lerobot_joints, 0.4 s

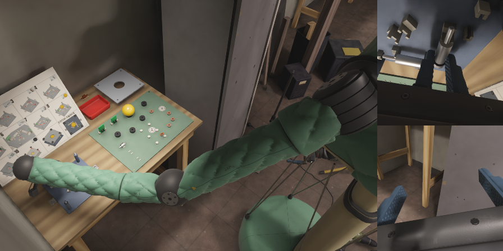R joints -44 21 -20 101 164 -29 -7, 243 -120 693, 80 58 -14, 59 -73 34, 110. L joints 32 39 13 46 50 -104 -116, 735 787 892, 4 -49 -87, 100 8 0, 17. Torso joints 891. Base. Camera -17 894 1983, 44 -45 -78, -69 -72 3
{"right_j1.pos": -44.1, "right_j2.pos": 20.7, "right_j3.pos": -19.7, "right_j4.pos": 101.3, "right_j5.pos": 163.9, "right_j6.pos": -29.4, "right_j7.pos": -7.1, "right_grip.pos": 100, "left_j1.pos": 32.2, "left_j2.pos": 39.3, "left_j3.pos": 13.0, "left_j4.pos": 45.7, "left_j5.pos": 50.0, "left_j6.pos": -104.3, "left_j7.pos": -116.5, "left_grip.pos": 16, "t1.pos": 890.9, "forward.pos": 0.0, "left.pos": 0.0, "turn_left.pos": 0.0}

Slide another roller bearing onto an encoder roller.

{"right_j1.pos": -44.1, "right_j2.pos": 20.7, "right_j3.pos": -19.7, "right_j4.pos": 101.3, "right_j5.pos": 163.9, "right_j6.pos": -29.4, "right_j7.pos": -7.0, "right_grip.pos": 100, "left_j1.pos": 32.4, "left_j2.pos": 39.7, "left_j3.pos": 13.1, "left_j4.pos": 46.1, "left_j5.pos": 50.0, "left_j6.pos": -104.8, "left_j7.pos": -116.3, "left_grip.pos": 29, "t1.pos": 891.0, "forward.pos": 0.0, "left.pos": 0.0, "turn_left.pos": 0.0}
